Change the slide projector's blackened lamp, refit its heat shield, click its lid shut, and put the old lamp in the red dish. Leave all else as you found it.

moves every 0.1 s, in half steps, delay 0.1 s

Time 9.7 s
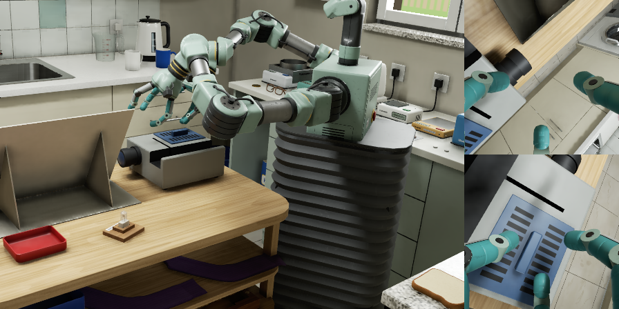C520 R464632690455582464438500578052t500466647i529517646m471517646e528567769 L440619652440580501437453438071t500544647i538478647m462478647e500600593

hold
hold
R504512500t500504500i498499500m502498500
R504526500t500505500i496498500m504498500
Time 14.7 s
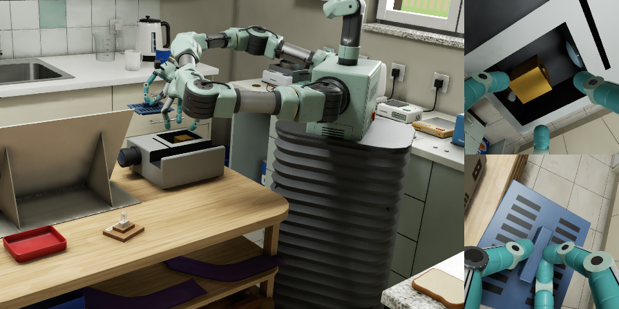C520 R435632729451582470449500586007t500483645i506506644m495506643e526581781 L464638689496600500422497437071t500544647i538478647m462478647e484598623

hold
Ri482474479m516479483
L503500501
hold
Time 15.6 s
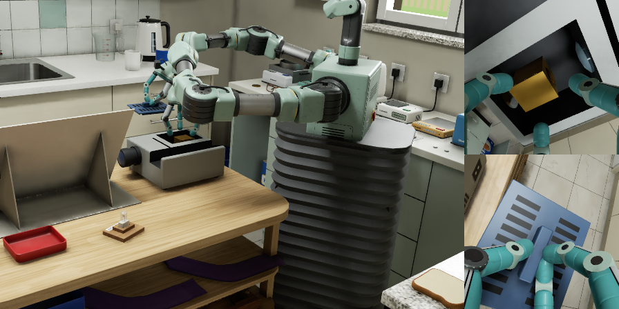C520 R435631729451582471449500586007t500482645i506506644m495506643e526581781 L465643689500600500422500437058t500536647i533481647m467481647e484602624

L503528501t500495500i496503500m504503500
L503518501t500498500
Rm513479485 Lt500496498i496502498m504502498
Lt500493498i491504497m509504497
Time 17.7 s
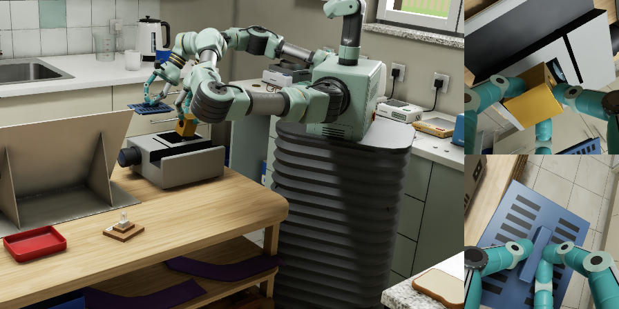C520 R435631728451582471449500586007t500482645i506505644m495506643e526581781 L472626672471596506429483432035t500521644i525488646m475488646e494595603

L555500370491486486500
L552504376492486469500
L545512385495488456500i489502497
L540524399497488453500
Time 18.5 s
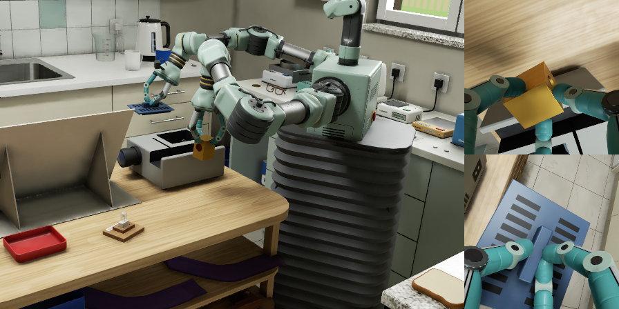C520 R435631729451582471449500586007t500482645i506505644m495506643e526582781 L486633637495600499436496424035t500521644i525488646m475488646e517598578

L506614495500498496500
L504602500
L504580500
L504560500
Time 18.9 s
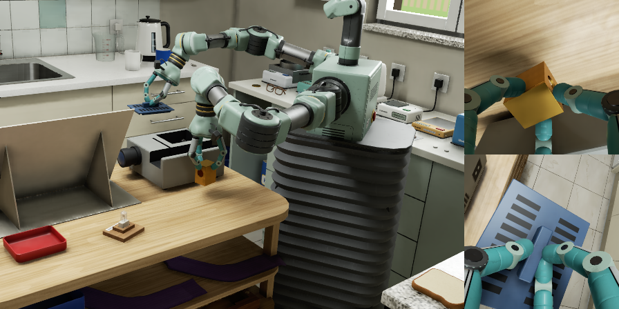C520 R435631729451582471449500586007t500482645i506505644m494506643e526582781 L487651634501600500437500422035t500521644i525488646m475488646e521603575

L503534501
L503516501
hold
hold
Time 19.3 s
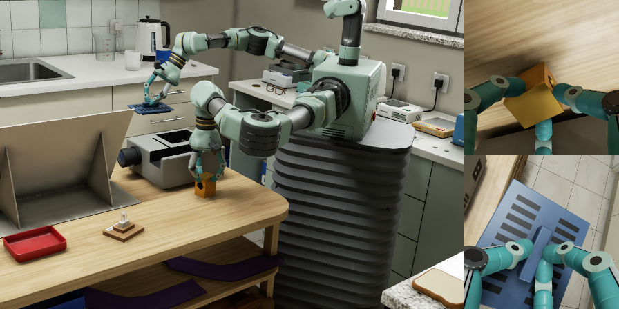C520 R435631729451582471449500586007t500482645i506505644m494506643e526582781 L487659634501600500437500422035t500521644i525488646m475488646e522605574

hold
L503496501i492502498m508502498
L503494501t500499500i497501499m503501499
Lt500501500i501500500m499500500
L503490501t500502500i502499500m498499500
L504472503t500504500i503498500m498498500
L503448505t500505500i503497500m497497500
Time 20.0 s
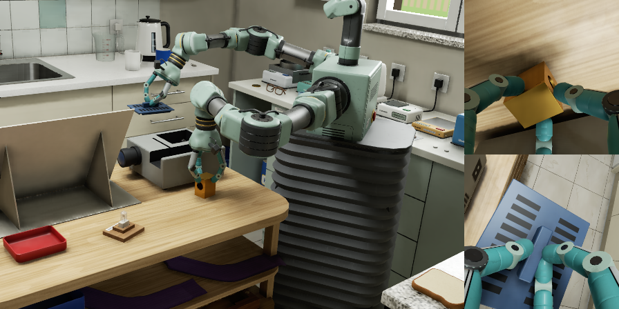C520 R435631729451582471449500586007t500482645i506505644m494506643e526582781 L487659634500600500437500422038t500522644i527488646m473488646e522605574

L498422519500504500500t500509501i504496500m496496500
L489406536500508500500t500509501i502497500m497497500
L478408570500510500500t500507502i501498501m499497501
L467420602500512500500i501498500
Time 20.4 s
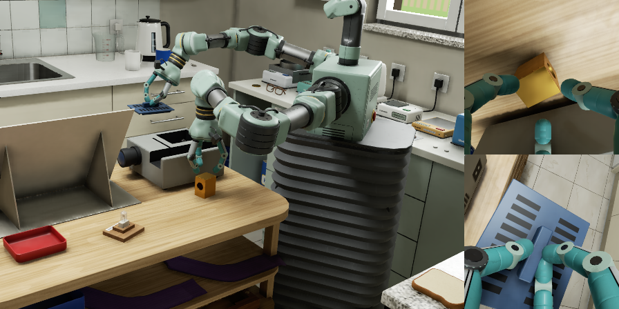C520 R435631729451582471449500586007t500482645i506505644m494506643e526582781 L486650636500600500436500423051t500532645i531484646m469484646e520603576

L458442626500514500500t500502501m500499500
Rt500533476i487475483 L453458640500514500500i500499500
L453474644500514500500
L454484646500514500500
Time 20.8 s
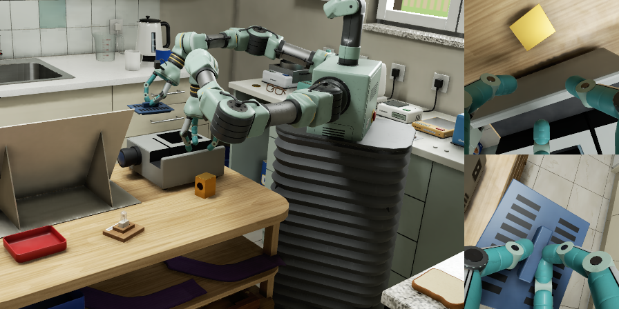C520 R435632729451582471449500586007t500482645i506505644m494506643e526582781 L480640653500600500431500428055t500535647i531482646m469482647e503601590

L456494645500514500500
L456500640501514502500
L459508628501512502500
L465516612501510502500
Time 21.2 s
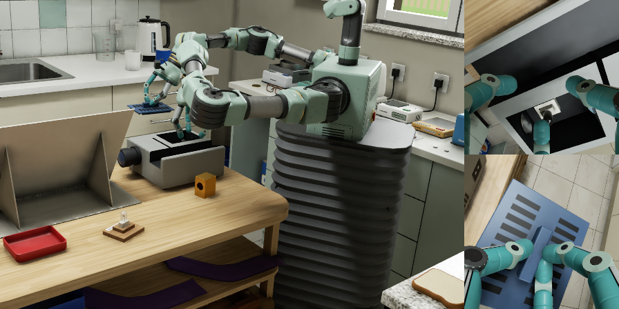C520 R435631729451582471449500586007t500482645i506505644m494506643e526581781 L473638675501600500426501433055t500535647i531482646m469482646e489599610

L475526583501508502500
L486534553
L493528528
hold
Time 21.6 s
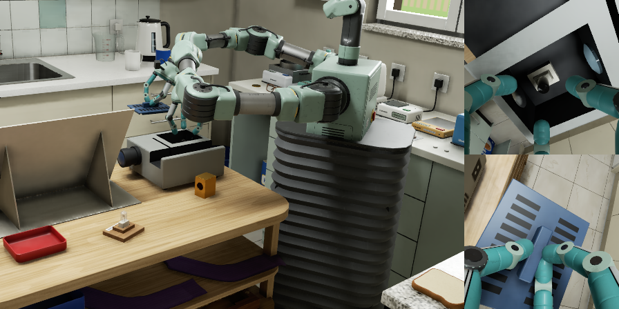C520 R435632729451582471449500586007t500482645i506505644m494506643e526581781 L467642690501600500422500437055t500535647i531482646m469482646e484601624

hold
hold
hold
L503508501t500496500i497502500m503502500
L503518501500502500500t500495500i496502500m504502500
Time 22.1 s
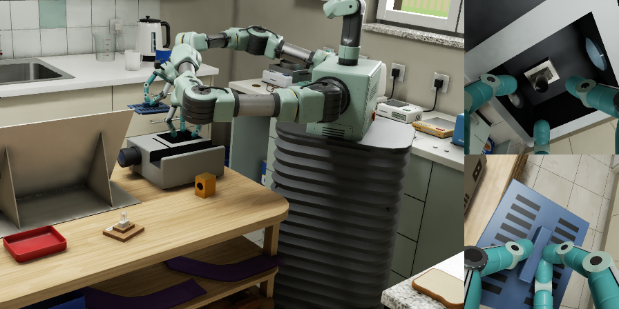C520 R435631729451582471449500586007t500482645i506505644m494506643e526581781 L467644691500600500422500437055t500535647i531482646m469482646e483602625

L503530501t500495500i496502500m504502500
Rt500534476i488475484 L504534500t500495500i496502500m504502500
L503534501t500495500i496503500m504502500
L503530501t500495500i496503500m504502500
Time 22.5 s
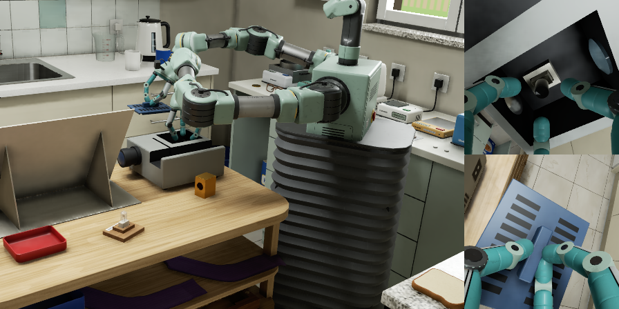C520 R435631729451582471449500586007t500482645i506505644m494506643e526581781 L467648691500600500422500438045t500529647i527484646m473485646e484605625

L503524501t500495500i496502500m504502500
L504518500t500495500i496502500m504502500
L504512500t500495500i496502500m504502500
L503508501t500495500i496502500m504502500
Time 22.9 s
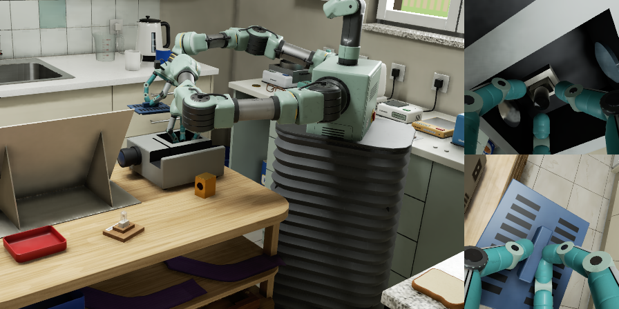C520 R435631729451582471449500586007t500482645i506505644m494506643e526581781 L467653691500600500422500438033t500523647i522487646m478487646e484608624

Lt500495500i496502500m504502500
L503500501t500495500i496502500m504503500
Lt500495500i496503500m504503500
Lt500495500i496503500m504503500
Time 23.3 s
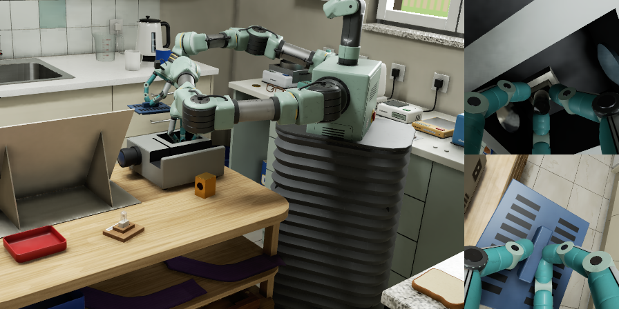C520 R435631729451582471449500586007t500482645i506505644m494506643e526581781 L467654691500600500422500438022t500516647i517490647m483490646e484609624

Lt500495500i496503500m504502500
Lt500497500i496502500m504502500
Lt500500499i499500500m504502500
Lt500496498i496502498m504502498
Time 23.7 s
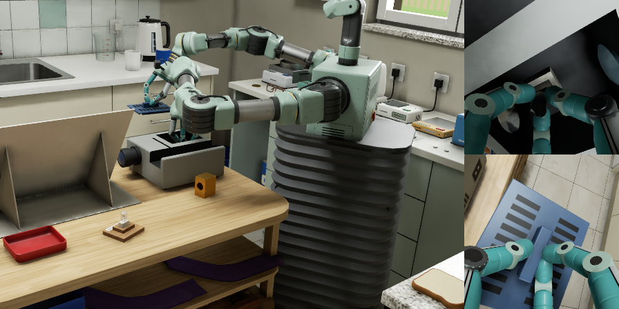C520 R435631729451582471449500586007t500482645i506505644m494506643e526581781 L467654691500600500422500438013t500512647i514492647m486492647e484609624

Lt500491496i491505495m508505495
Lt500489495i487507493m511506493
Li488507493
hold
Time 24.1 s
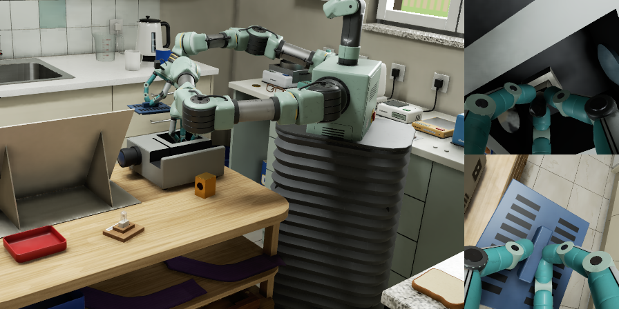C520 R435631729451582471449500586007t500482645i506505644m494506643e526581781 L467654691500600500422500438011t500511647i513492647m488493646e484609624

L504492503m511507494
L503474501t500490495i488508493
L503450501
L503418501i487508493m512507493
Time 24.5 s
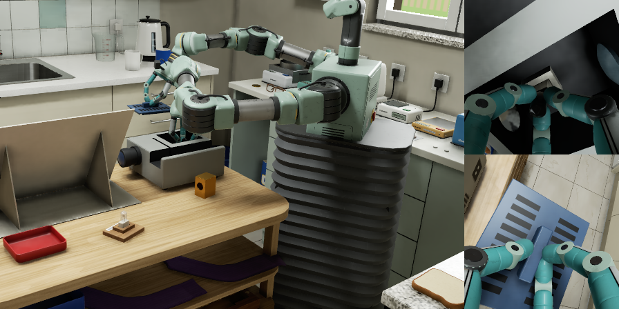C520 R435632729451582471449500586007t500482645i506505644m494506643e526581781 L467653691500600500422500438011t500511646i513493646m488493646e484608624

L503398496501500502500
L503394470504498514500t500489495
L506404437508496525500
L507430408509494538500
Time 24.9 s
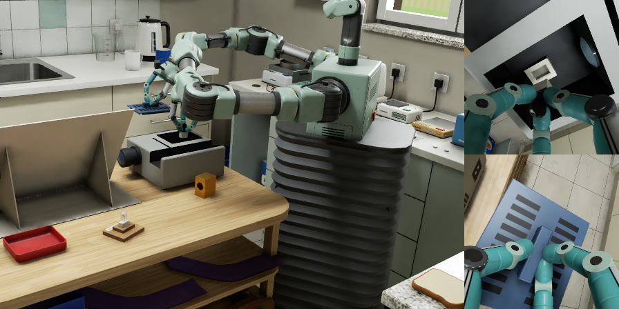C520 R435631729451582470449500586007t500482645i506505644m494506643e526581781 L467639689497600501422499438010t500511646i513493646m488493646e484600624

L508454390508492545500
L506474382505492548500
L505484376502492550500
L504488369496492548500
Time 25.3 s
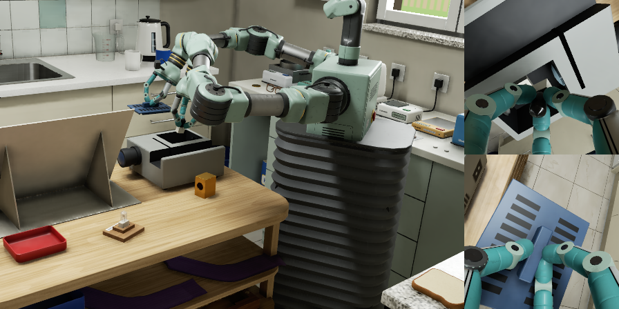C520 R435631728451582471449500586007t500482645i506505644m494506643e526581781 L466632673474596505426484434010t500511647i513492646m488493646e491596607

L505490362492492544500
L505492356489490532500i487509492
L503494352485488520500
L500496352486488502500
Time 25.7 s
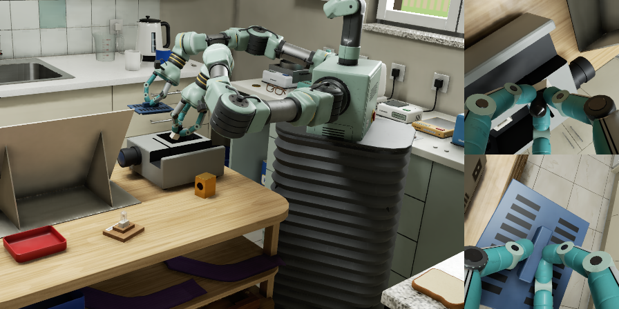C520 R435631729451582471449500586007t500482645i506505644m494506643e526582781 L466630651453589500435466432010t500511647i513493646m488493646e506598588

L498498352485488487500
L497500353491488471500
L497502358495490461500
L497506364503492454500
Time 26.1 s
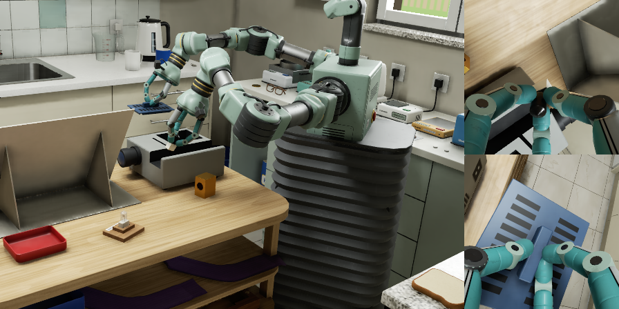C520 R435631729451582471449500586007t500482645i506505644m494506643e526582781 L465631628459591491437465430010t500511647i513493646m488493646e520599576

L497508373508492452500
L497516377512492450500
L496526385513492454500
L497558406512494461500
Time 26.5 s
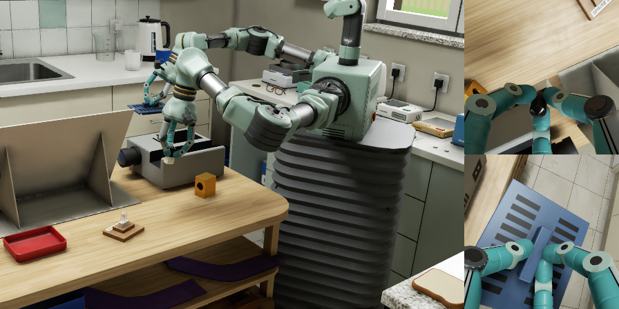C520 R435631729451582471449500586007t500482645i506505644m494506643e526582781 L465633608485599494434485427010t500511647i513493646m488493646e526600572

L500590431511496472500
L502616462
L503624483
L505614496
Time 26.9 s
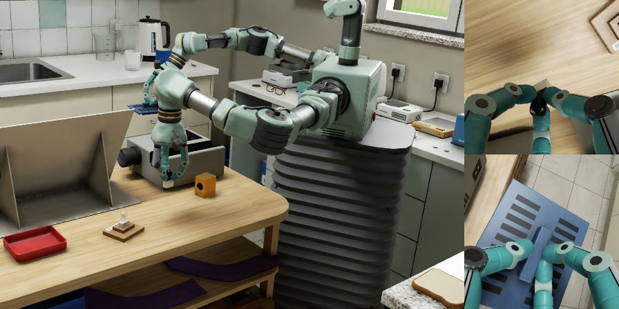C520 R435632729451582471449500586007t500482645i506505644m494506643e526582781 L465647597500600500434500425010t500511647i513493646m488493646e528601570

L504600500
L504578503
L503558501500500500500
L503534501
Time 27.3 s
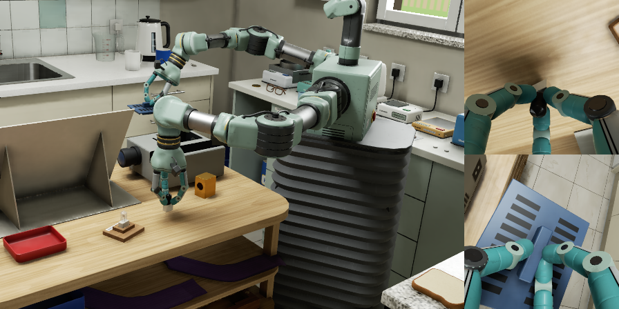C520 R435631729451582471449500586007t500482645i506505644m494506643e526582781 L465662597501600500434500425010t500511647i513493646m488493646e530603569

hold
hold
hold
hold
L503496501t500495498i493505497m506504497
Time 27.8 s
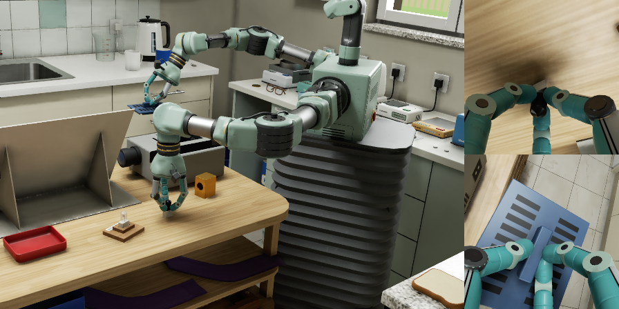C520 R435631729451582471449500586007t500482645i506505644m494506643e526582781 L465666597501600500434500425010t500511647i513493646m488493646e530604570

L503494501t500499500i499500500m501500500
Lt500501500i501499500m499499500
Lt500502500i502499500m498498500
Lt500504499i503498499m497498499
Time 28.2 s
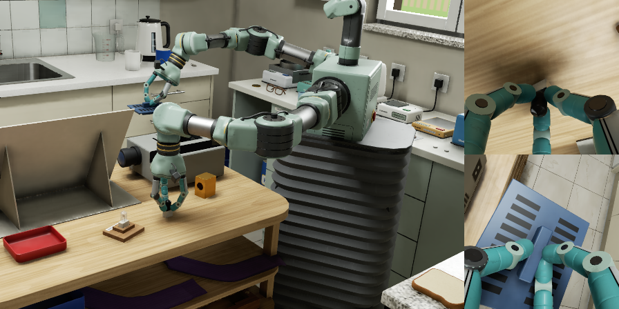C520 R435631729451582471449500586007t500482645i506505644m494506643e526582781 L465665597501600500434500425013t500512647i514492647m487492647e530604570

L504492503t500510499i507496500m493496500
L504474503t500517499i514492500m486492500
L503454501501500502500t500515500i511493500
L501430497497498508500i507496500
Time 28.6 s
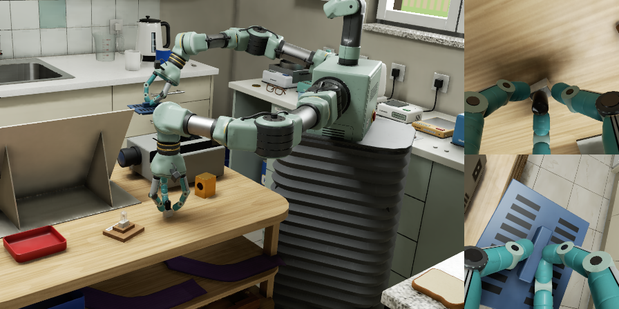C520 R435631729451582471449500586007t500482645i506505644m494506643e526582781 L465665597501600500434500425031t500523646i521488647m480488646e530604570

L497418493493496514500
L487422482487492524500
L475436470482490533500
L458454454480488538500
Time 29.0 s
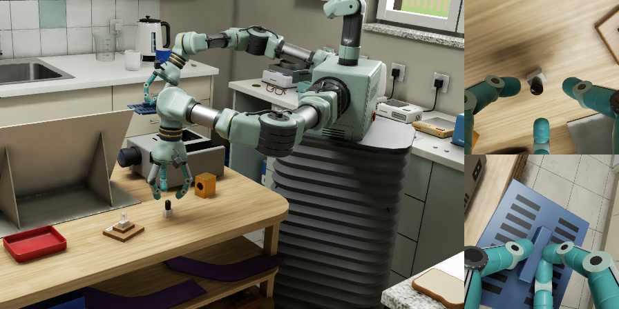C520 R435631729451582471449500586007t500482645i506505644m494506643e526582781 L464654596495600497435495424048t500532647i528484646m472483646e532602569

L442464439480488538500
L429474425491486522500
L420482416500484504500
L424490419511484486500
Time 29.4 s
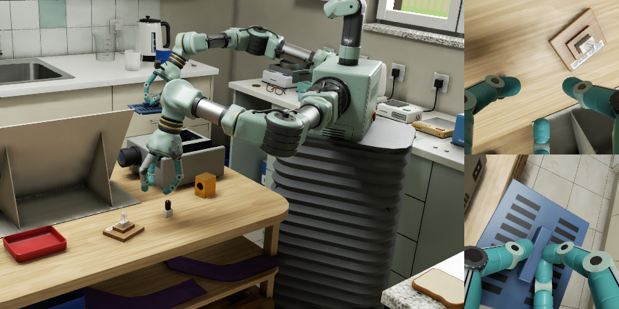C520 R435631729451582471449500586007t500482645i506505644m494506643e526582781 L456648587477596487443476421049t500532647i528484646m472483646e534602568

Re495506494 L433498430517486474500e400494559
L447504445518490469500
L461510459519492471500
L474516473514494478500
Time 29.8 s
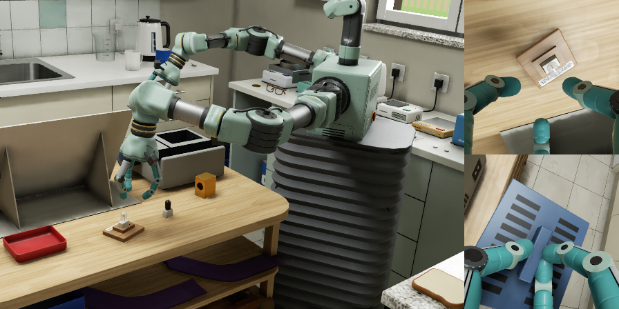C520 R435632729451582471449500586007t500482645i506505644m494506643e526582781 L444648575488599493448488416049t500532647i528484646m472483646e521602575

L486522485510496484500
L495518494505498491500
L501510497502498495500
hold
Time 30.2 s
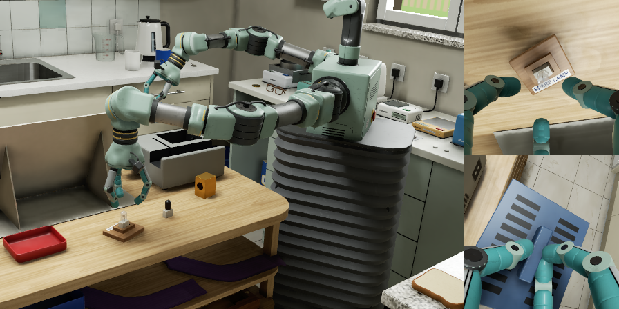C520 R435632729451582471449500586007t500482645i506505644m494506643e526582781 L441651572499600500449500414049t500532647i528484646m472483646e511601582

hold
hold
hold
L504508498t500495500i496502500m503502500
L504520494
